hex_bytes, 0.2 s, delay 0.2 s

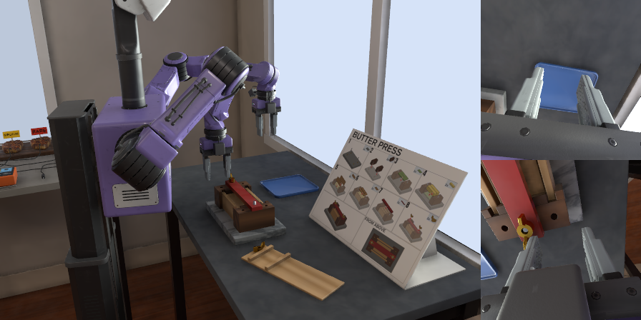R -90 534 1379, 0 100 -1, -95 0 -31, 54. L 82 470 1637, 0 100 0, 93 0 36, 44. Base. Camera 651, -1 33 94, 100 3 0

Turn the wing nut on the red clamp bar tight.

8097D57FA8008008006D7800800800800800800884800800800
